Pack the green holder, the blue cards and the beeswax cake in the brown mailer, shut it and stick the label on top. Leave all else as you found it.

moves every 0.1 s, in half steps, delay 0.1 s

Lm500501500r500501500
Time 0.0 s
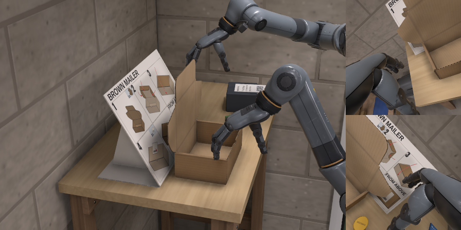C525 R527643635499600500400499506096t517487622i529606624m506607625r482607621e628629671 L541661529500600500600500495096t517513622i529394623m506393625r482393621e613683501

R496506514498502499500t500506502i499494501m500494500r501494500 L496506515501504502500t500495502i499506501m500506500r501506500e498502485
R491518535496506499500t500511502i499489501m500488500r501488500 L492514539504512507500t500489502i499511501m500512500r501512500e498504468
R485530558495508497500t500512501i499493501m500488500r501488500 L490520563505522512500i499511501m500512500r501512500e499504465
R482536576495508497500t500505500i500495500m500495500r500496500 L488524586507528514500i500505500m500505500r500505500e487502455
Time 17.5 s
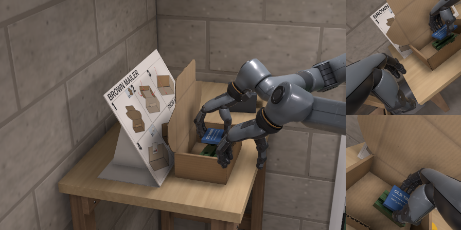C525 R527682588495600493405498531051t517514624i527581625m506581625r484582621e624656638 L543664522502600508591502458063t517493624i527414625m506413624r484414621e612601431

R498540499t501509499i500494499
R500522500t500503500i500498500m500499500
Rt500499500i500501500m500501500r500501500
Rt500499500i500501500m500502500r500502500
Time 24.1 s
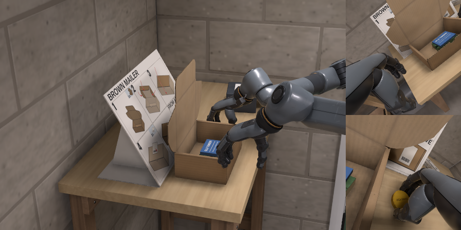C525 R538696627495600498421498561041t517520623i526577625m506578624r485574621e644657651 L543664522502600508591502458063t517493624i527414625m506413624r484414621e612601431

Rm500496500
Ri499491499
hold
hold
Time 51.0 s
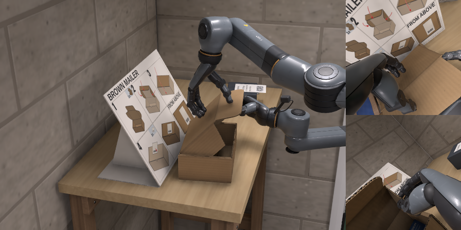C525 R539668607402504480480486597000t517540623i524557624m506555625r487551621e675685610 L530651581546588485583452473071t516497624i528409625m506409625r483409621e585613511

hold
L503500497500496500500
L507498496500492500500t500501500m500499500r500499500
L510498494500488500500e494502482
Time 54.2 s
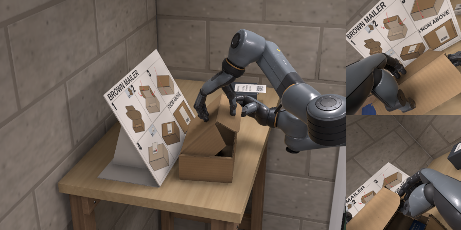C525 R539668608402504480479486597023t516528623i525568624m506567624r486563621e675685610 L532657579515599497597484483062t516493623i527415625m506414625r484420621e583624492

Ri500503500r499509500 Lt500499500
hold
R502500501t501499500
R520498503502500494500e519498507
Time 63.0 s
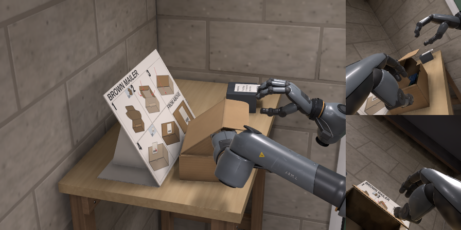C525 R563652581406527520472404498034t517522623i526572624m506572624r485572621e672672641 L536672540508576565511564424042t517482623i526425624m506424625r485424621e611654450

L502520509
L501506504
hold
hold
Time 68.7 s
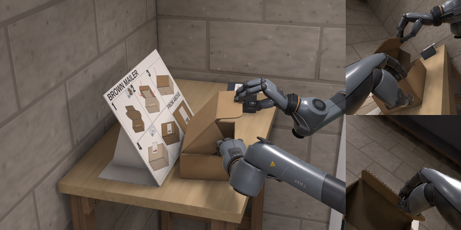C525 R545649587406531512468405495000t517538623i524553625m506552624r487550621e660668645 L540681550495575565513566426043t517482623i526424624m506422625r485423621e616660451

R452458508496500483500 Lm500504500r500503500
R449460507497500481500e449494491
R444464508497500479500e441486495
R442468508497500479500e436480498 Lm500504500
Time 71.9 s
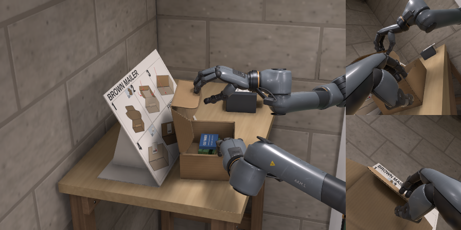C525 R522645591426567509433426501031t517524624i526571625m506572623r486568621e639665639 L540681550495575566513566426042t517482623i526424624m506424624r485424621e616660451

R524450496495500462500i500499500m500497501 Lr500501501
R528452495497500464500 L501510498
R539458494497500470500i500498500 L500500494
R547468494498500477500 L501488488
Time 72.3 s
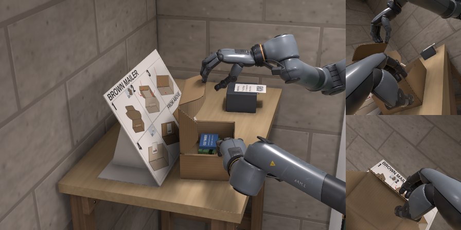C525 R530635589445583507417445502028t517525624i526570625m506569624r486568621e630657641 L540681549495576565513565425042t517482623i526424624m506424625r485425621e616660450

R543476495496500483500 L502476486r500500499
R532480496497500487500 L502470486
R517490498 L501480490m500497500r500499500
R504498499 Lm500496501
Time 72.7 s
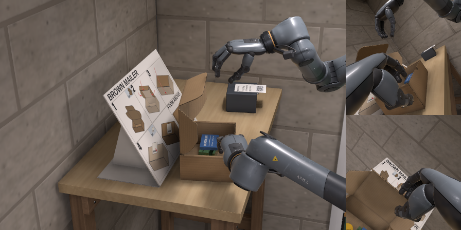C525 R537632588453588506412453503028t517525624i525569625m506569624r486568621e628656641 L540676547495576565514565425040t517482623i526424624m506428624r485425621e616658448

hold
hold
R515518500499504496500t500497500i500503500m500502501r500503500 Lm500499500
R527538499497506489500t500492500i501508500m500508501r499509500 L502500501
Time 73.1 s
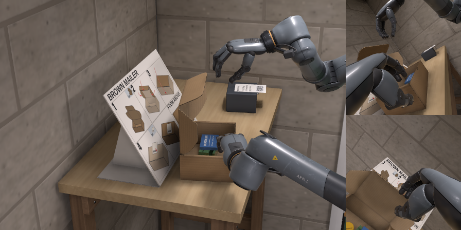C525 R538633588454589506411454504029t517524624i526569625m506569624r485569621e628656641 L540676547496576565514564425041t517482623i526424624m506425625r485424621e616658448

R520562503494508484500t500487500i501513500m500513500r499512500
R503576505493510480500t500483500i502516500m500517500r499514500e517516496
R490586508493510478500t500484500i501515500m500515500r499515500
R481586510491510477500m500510500
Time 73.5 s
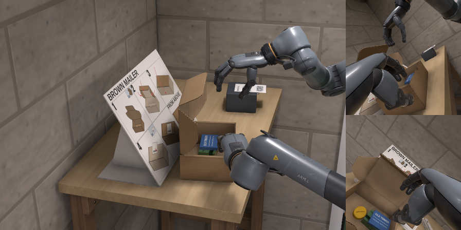C525 R540649589468595504406467512063t516507624i527587625m506587625r484585622e632660640 L540676547496576565514565425042t517482623i526424624m506424625r485424621e616658448

R473582509492510475500
R466580510494510476500
R457576514493508478500
R452572517492508482500
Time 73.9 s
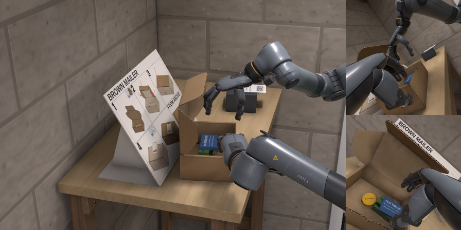C525 R533667592485599501403486520073t516502624i528591625m506591625r483591621e630662636 L540676547496576565514565425042t517482623i526424624m506424625r485424621e616658448

R459570516491506487500
R468568512494504492500
R482558508497504495500e501504496
R491542502
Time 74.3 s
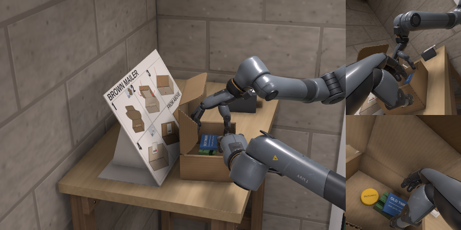C525 R526681594494600496403495524073t516502624i528591625m506592625r483591621e629663633 L540676547496576565514564425042t517482623i526424624m506424625r485424621e616658448

R498524501
hold
hold
hold
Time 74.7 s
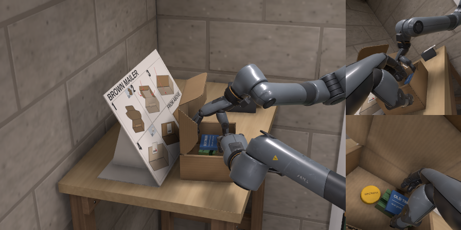C525 R526684594493600497403494524073t516502624i528591625m506592625r483591621e629664633 L540676547496576565514565425042t517482623i526424624m506424625r485424621e616658448

R500508500
R500516500
R500522500
R502524501
R502526499
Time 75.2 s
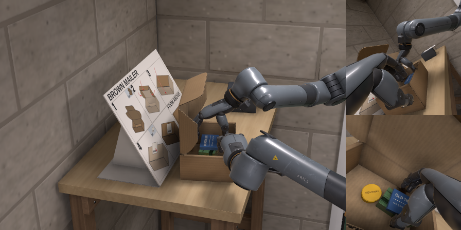C525 R526688594493600497403494524073t516502624i528591625m506592625r483591621e631665633 L540676547496576565514565425042t517482623i526424624m506424625r485424621e616658448

R501526498
R500524500498500499500
R500520500
hold
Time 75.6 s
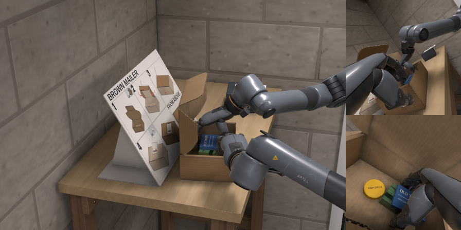C525 R526693594494600496403495524073t516502624i528591625m506592625r483591621e632666632 L540676547496576565514565425042t517482623i526424624m506424625r485424621e616658448

hold
R500500500
Rt500504500i500495500m500495500r500495500
Rt500510500i499490500m500489500r501490500
Rt500510500i499489500m500488500r501489500
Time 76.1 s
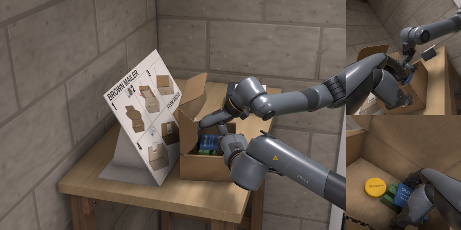C525 R526694594494600496403495524069t516504624i527588625m506589625r484588621e632666632 L540676547496576565514565425042t517482623i526424624m506424625r485424621e616658448

Rt500510500i499489500m500488500r501489500
Rt500509500i499490500m500493500r501490500
Rt500509500i500495500m500495500r500494499
Rt501500500i500499500m500499500r500495499
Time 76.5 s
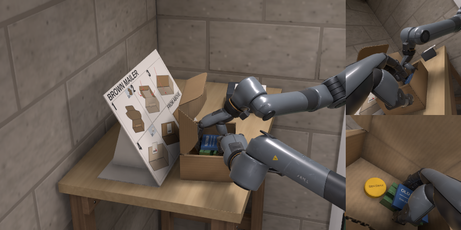C525 R526694594494600496403495524047t516513624i526577625m506576625r485575622e632666632 L540676547496576565514565425042t517482623i526424624m506424625r485424621e616658448

Rt501506499i500497499m500499499r500499499
Rt501511499i500494499m500497499
Rt500513498
R501498498t500515498i499491499m500495499
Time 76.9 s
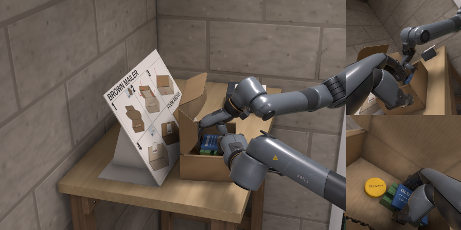C525 R526694594494600496403495524046t517513624i526576625m506576624r485575621e632666632 L540676547496576565514565425042t517482623i526424624m506424625r485424621e616658448

R499496496m500494499
R498496491
R500498485500498500500
R499498481500496500500
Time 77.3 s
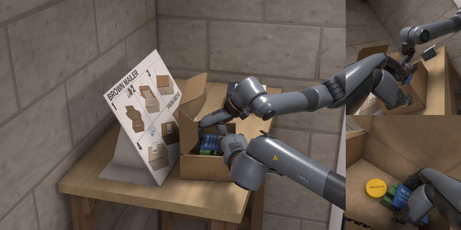C525 R526694593494600496403495524045t516514624i526576625m506575625r485575621e631666631 L540676547496576565514565425042t517482623i526424624m506424625r485424621e616658448

R497498479502494501500
R497498479500494500500
R499500479500494500500
R498500483
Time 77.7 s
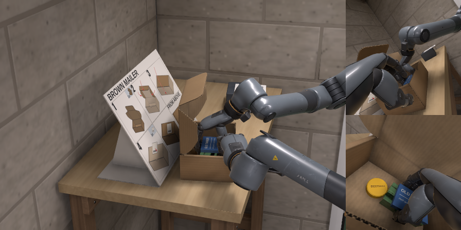C525 R525694588494600496402495520045t516514624i526576625m506575625r485575621e630666629 L540676547496576565514565425042t517482623i526424624m506424625r485424621e616658448

R499500489
R499500496t501507499i500496499m500497499r500499500
Rt500501500i500500501m500499500r500499500
Rt500499500i500501500m500501500r500501500
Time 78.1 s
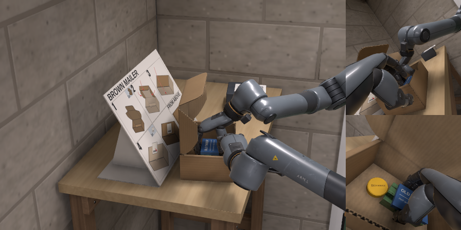C525 R525694586494600496402495519046t516513624i526576625m506575625r485575621e629666629 L540676547496576565514565425042t517482623i526424624m506424625r485424621e616658448

Rt500499500i500502500m500502500r500502500
R502500501t500498500i500502500m500503500r500503500
Rt500498500i500503500m500503500r500504500
Rt500493500i501509500m500509500r499509500
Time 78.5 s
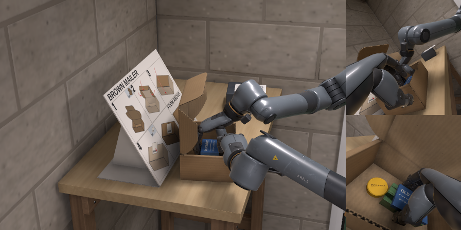C525 R525694586494600496402495519051t516511624i526578625m506578625r485578621e630666629 L540676547496576565514565425042t517482623i526424624m506424625r485424621e616658448

Rt501491500i501512500m500512500r499512500
Rt501494500
hold
Ri500501499
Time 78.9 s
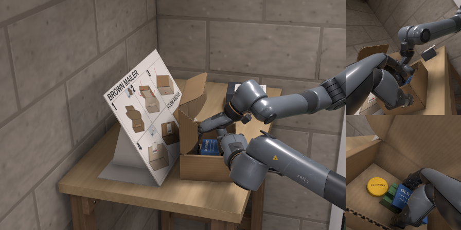C525 R525694586494600496402495519070t517503624i527590625m506590625r484589621e630666629 L540676547496576565514565425042t517482623i526424624m506424625r485424621e616658448

hold
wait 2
R501476502 L494476498495492497500t500497500i500502500m500503500r500503500
R503452503498502501500 L486450498492484490500t500495500i500504500m500505500r500505500
R509438506496504501500 L484436498491478485500i500504500m500505500r500505500
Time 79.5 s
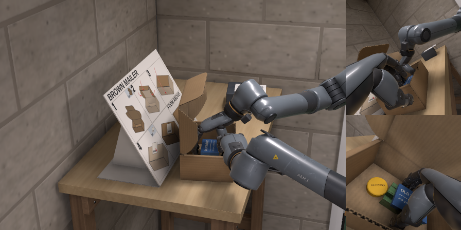C525 R525691587493600496402494519071t517503624i528590624m506590625r484590621e629665629 L539673546495578563518562424039t517481623i526425624m506426625r485426621e615654445

R513438512494506500500e496488515 L484436498492474483500t500496500i500504500m500505500r500504500
R518438517494508500500 L482440497492470483500t500497500i500504500m500503500r500503500
R522442520492508500500 L482446497492468482500t500495499
R526444521490510499500 L484454498497466481500t500499500i500501500
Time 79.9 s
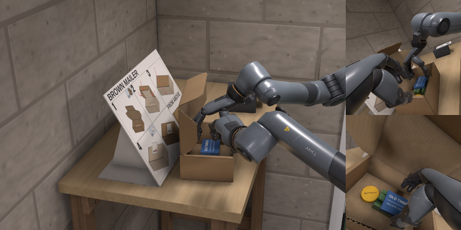C525 R529678589492599491403495524071t517503624i528590624m506590625r484590621e629664632 L535660546493582557541554426029t517476623i526431624m506431625r485431621e612643440

R529446524487512501500t500503500i500496500m500497500r500497500 L485464500498466483500t500496500i500502500m500502500
R530448528487514501500t500508500i499490500m500492500r501491500 L487474501500466484500t501488498i499507499m500504499
R531452533487516501500t500512500i499487500m500488500r501488500 L490480499502466484500t500499500i500501500m500501500
R533456533487516503500t500511500i499487500m500488500r501488500 L490484499502464484500t500504500i500498500m500498500
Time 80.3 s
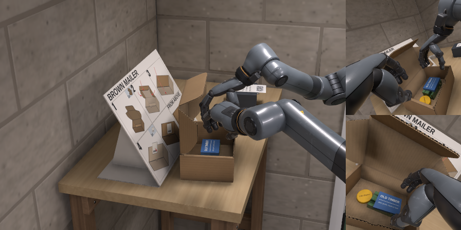C525 R535666595490598483406496534060t517508624i527584624m506585625r484584621e632665635 L532653545491584554564546439018t517469622i525435624m506434624r485431621e612642439

R534458536487516503500t500511500i499488500m500488500r501488500 L490486499502464484500t499507501
R536460538487518503500t500509500i500495500m500493500r501493500 L491488502502464486500
R537462541486518505500t500509500i500496500m500494500r500495500 L491490502502464486500
R534466544484518504500t500503500i500497500m500496500r500497500 L492488500504464486500
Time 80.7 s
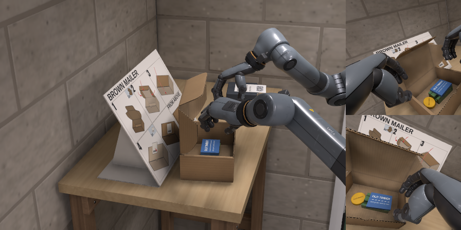C525 R542657602485595474411498546035t517521624i526571624m506572625r485572621e638667636 L530650545486584552583538459027t517475623i525432624m506431624r485431621e611648444

R531470549487520503500t500503500 L494486498504466485500
R528474553489520501500t500503499m500498499 L494484498504466485500
R520478557489520501500t500502500m500499500 L492484500504466485500
R509484560492520500500e510496511 L492484500506466485500
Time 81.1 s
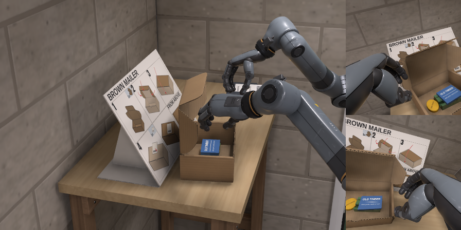C525 R548651613478592468419501558027t517525623i525568624m506568624r485569621e642668637 L528647545483584551594529484027t517475623i525432624m506431624r485431621e609652450

R495488559494522498500 L492484500506466485500
R479478540494522500500 L490486499506466485500
R467466516493522504500 L485488500508466486500e477498531
R461462492494520507500 L484490500510466486500e477496531
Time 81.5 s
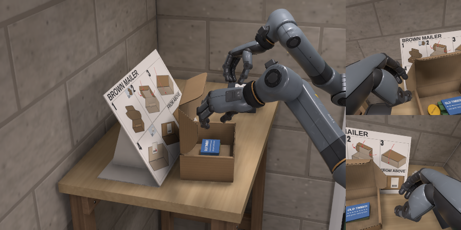C525 R546646623472590466429505570027t517525624i525568624m506568625r485569621e638666638 L526644545480584551598518510027t517475623i525432624m506431624r485431621e605652456

R458464477493520511500 L483492502512466487500
R455474476492524514500 L481494503511466488500
R451488481491526518500 L478498505511466488500
R451510489491524520500 L473504509513466489500
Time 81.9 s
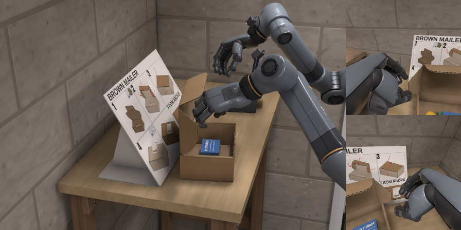C525 R536639619459585467442504581027t517525624i525568624m506568625r485569621e630664633 L522642545474581552593506536027t517475623i525432624m506431624r485431621e600653465

R451530498493522519500 L469512515515468491500
R453542498494518515500 L466524520514470493500
R458546495495512511500t500503500i500498500m500497500r500498500 L466534526512474495500t500498500i500502500m500503500r500503500
R465542493498506506500t500505500i500496500m500495500r500495500e504506493 L472536528509484496500t500495500i500504500m500505500r500505500
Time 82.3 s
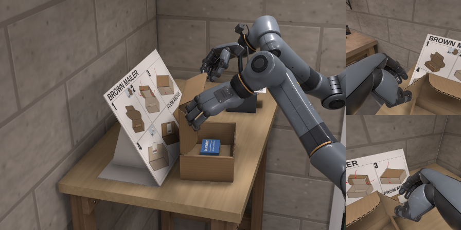C525 R525646618445578469454502589026t517525624i525568624m506568625r485569621e631667629 L514646549468578554582495556027t517475623i525432624m506431624r485431621e598654474

R471536491499504504500t500505500i500496500 L479534526504492499500
R485520494t500501500i500499500m500499500r500496500 L488520513i500504500m500503500r500503500
R497506497t500505498i500498499m500498499 Lt501495499
Rt500501500i500498500m500499500 Lt500500501i500501500m500501500
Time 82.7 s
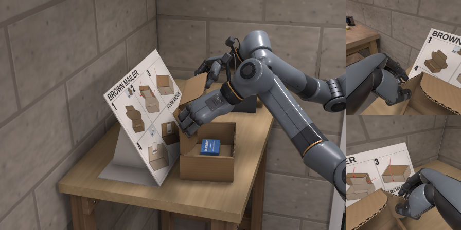C525 R520652617442576470456502590018t517530624i525565624m506564625r486564621e631668628 L510651553465576554579493561017t517470623i525436624m506436625r486436621e598654478

Rt500503500i500499500 Lt500496499i500502499m500502499
Rt500506499i500497500m500498500 Lt501487496i499508498m500505498
Rt500499500i500499500m500500499 Lt500501500i500500501m500500501
Rt500503501i500497501m500495500r500495500 Lt500500501i500501501m500503501r500506500
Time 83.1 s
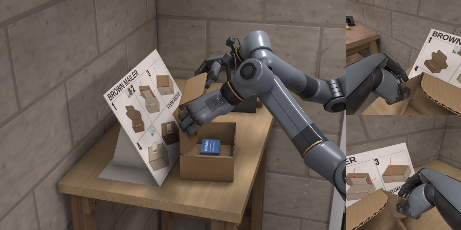C525 R520652617442576470456502590011t517535623i525562624m506562625r486563621e631668628 L510651553465576554579493561005t517462621i525441623m506440623r486437621e598654478

R502498499501500498500t500501501i500497500 L502500499501498498500i500501501m500503501
Rt500504500i500495500r500495500 Lt500499501i500505500m500505500r501506500
Rt500505500i499494500m500495500r500495500 Lt500497501i500505500m500505500r501506500
Rt500505500m500495500r500495500 Lt500497500i500505500m500505500r501506500
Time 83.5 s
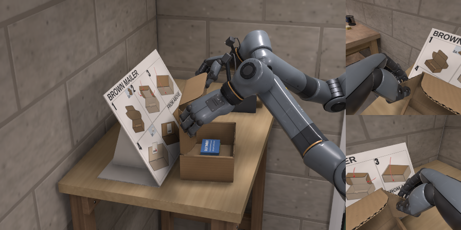C525 R520652617443576470456502590005t517536624i525558625m506558625r486558621e631667628 L511651553465577554579492561006t517465623i524443625m506443625r487443621e598654478

Rt500504500i499494500m500495500r500495500 Lt500495500i500505500m500506500
R501500498498502499500t500503499i500498499m500499499 L501498502502498501500i500503500
R502502494496504501500t501510496i500495498m500498498r500498499 L505500505504496499500t500493498i500503499m500501499r500504499
R505502489491508502500t502517493i499493496m500497497r500498499 L510502509506490500500t501487495i500506497m500502498
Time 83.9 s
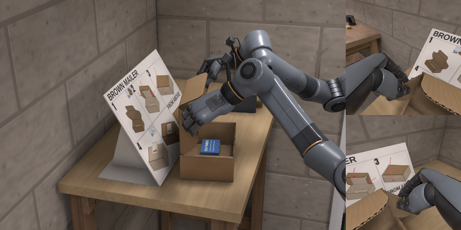C525 R520652616443576470457503590000t517538624i524554625m506554625r487554621e631668627 L511651553465576555578491562000t517463624i524446625m506447626r487448621e598655478

R508502486487512503500t502518493i499492496m500496498 L515502514513482499500t502482493i499509496m500503497
R511502482482516508500i499491496m500495498 L520502518516478502500m500504497r500503499e510514517
R514504477480516511500i499490496 L524504521519478507500i499511496m500505498e515520514
R517508475483514518500 L527508522519480513500e522528510
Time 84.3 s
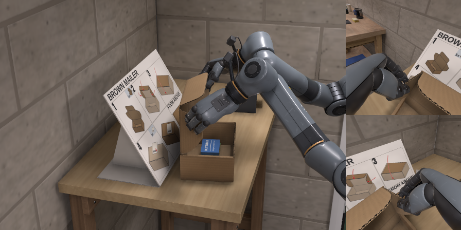C525 R522652613437570468466511593000t517540623i524555624m506554624r487553621e632671622 L514652556457570556569486571000t517461623i524445625m506447624r487451621e600658482

R519510474486512523500t502516494m500496499r500499500 L529512522520482520500i499512495e527532507
R521514474487508528500 L530516520519486523500
R521516476490506530500 L530518520518490525500
R524520479493502533500 L533522517515494529500
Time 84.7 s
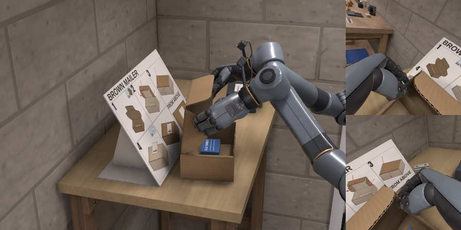C525 R526654610423555469473515595001t518539624i524557625m506556625r487552621e643678619 L519654558439555557560486578001t518462624i524444625m506445625r487451621e607665482

R527524482499498535500e583526499 L534528511510500532500
R531530485501496535500t500517494m500493497r500499499e588520502 L536532505508502533500
R533534486503496536500e590518496 L537536501507504535500t500482493i499513495r500500501
R530536489503496536500e584514489 L533538500507506535500m500508496r500501500e551530472
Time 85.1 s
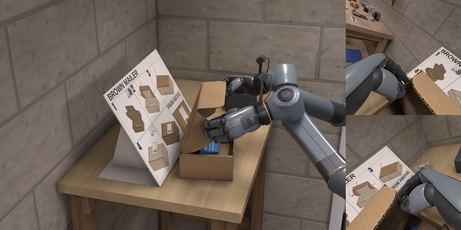C525 R532659609411535471472508596002t518539624i524557625m506557625r487551620e661683618 L525658558426536556559496581001t518462624i524444625m506445625r487451621e615671476

R527536491506496534500e575508482 L529540499506506533500e556532483
R521532491505494528500 L524536502504504526500t500491497i499506498m500504498r500501499e548526492
R513524491503494519500 L516528502504504517500t501500500i500499500m500500501r500501500e533516494
R504516491501494511500 L509518504501506511500t501501500i500499500m500499500r500499500e521510497
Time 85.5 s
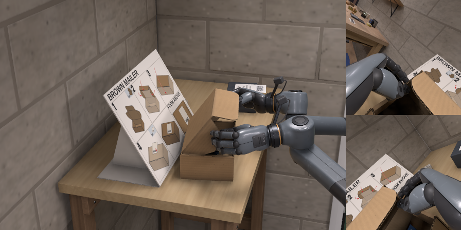C525 R537665609405516472472498596001t517539624i524557625m506556625r487552620e673684614 L530664557420518557559507580002t517462624i524444625m506445625r487450621e624676474

R500508492 Lt500501500i500499500m500498500r500499500e511504497
L499506502t500501499i500499499m500498499r500497500
Lt500502499i500499499m500497499r500497500
L499504502t499508500i501494499m500492500r499489500
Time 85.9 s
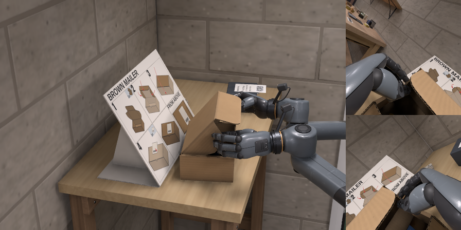C525 R538667608405513472471497596000t516539624i524556625m506556625r487552620e674684614 L531666557421515559560508579008t518465624i525439625m506442625r487448621e626677473

R499500496500498500500 Lt499514500i501488499m500487500r499485500
L499502502500500500500t499511500i501488499
Lt499506500i501491499m500494500r499490500
Li500498500
